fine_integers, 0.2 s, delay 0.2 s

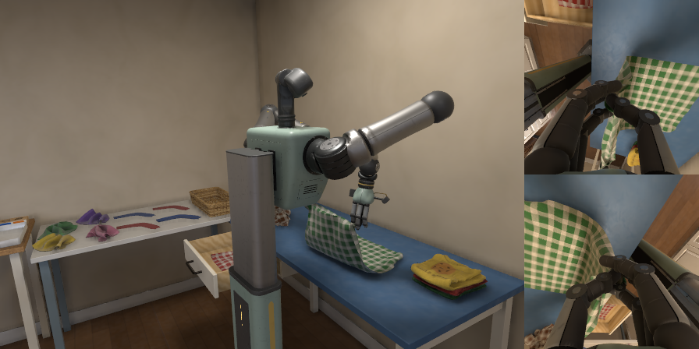R 308 -115 1072, -17 3 -98, -87 -46 14, 0, tips 0 4 139, 23 -7 141, 0 17 150, -23 -8 141. L 302 209 1095, -17 -4 -98, 98 1 -17, 0, tips 0 1 142, 23 4 142, 0 -15 149, -23 1 143. Base. Camera -666 -1031 1559, 50 84 -21, 86 -52 -5
30823,-11537,107166,26242,-15915,-2526,0,0,440,13940,2303,-719,14089,0,1671,15049,-2303,-776,14115,30156,20880,109513,-21396,-21587,2321,0,0,89,14165,2303,442,14171,0,-1520,14908,-2303,65,14345,0,0,0

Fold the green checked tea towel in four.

30368,-11702,106599,26032,-16116,-2504,0,0,1459,13240,2303,-643,14092,0,-911,13971,-2303,-668,14111,29720,20665,109004,-21421,-21432,2383,0,0,-1509,13166,2303,455,14172,0,598,14026,-2303,617,14062,-13,-18,-4
